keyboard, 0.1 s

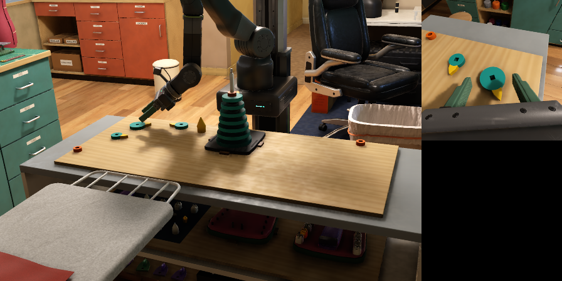R -270 601 1724, -79 62 0, 0 0 100, 72. Base. Camera 662, -2 38 92, 100 5 0

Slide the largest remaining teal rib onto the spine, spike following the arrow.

> a4 f5
